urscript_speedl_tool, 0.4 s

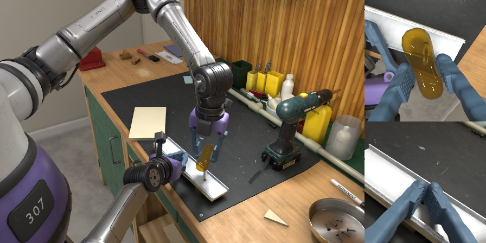R -2 608 730, 45 36 82, 88 -1 -47, 0. L 61 529 648, -3 100 -2, 94 2 -35, 29. Camera 1513, 0 55 83, 100 0 0

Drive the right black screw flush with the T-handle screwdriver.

speedl(in_tool([0.000, 0.000, 0.000, 0.00, 0.00, 0.00]), a=5) # right
rq_move(255) # right
speedl(in_tool([0.000, 0.000, 0.009, 0.02, 0.02, 0.41]), a=5) # left
rq_move(254) # left
